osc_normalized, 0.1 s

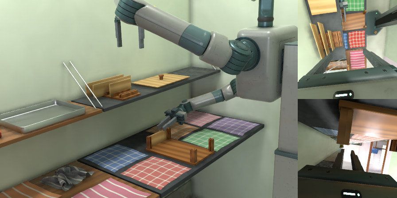R 629 -1 116, 0 97 -23, -100 0 0, 28. L 616 234 608, 0 -1 -100, -100 -2 0, 128. Base. Camera -551 1476 816, 63 -73 -27, -77 -64 -4

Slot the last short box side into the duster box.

[-0.058, -0.025, 0.012, 0.000, 0.000, 0.000, 0.56, 0.000, -0.002, 0.001, 0.000, 0.000, 0.000, -1.00, 0.000, 0.000, 0.000]
